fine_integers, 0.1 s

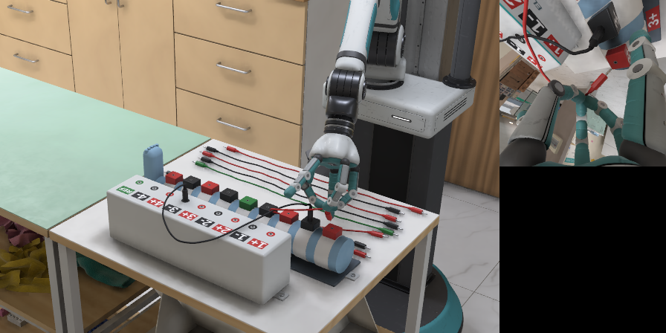R 727 247 166, 59 22 -78, -13 98 17, 0, tips 0 -7 136, 99 -32 140, 6 5 137, -6 4 137, -103 -33 138. Base. Camera 1972 957 1006, -72 -52 -46, -59 81 1
72714,24663,16647,-880,24808,2708,0,0,-743,13584,9917,-3236,14001,560,511,13670,-570,430,13731,-10299,-3332,13777,0,0,0

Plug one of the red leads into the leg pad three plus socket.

72665,24553,16254,-837,24807,2722,0,0,-80,13022,9868,-3228,14029,64,13,13248,-27,50,13305,-10494,-3392,13619,-3,-2,0
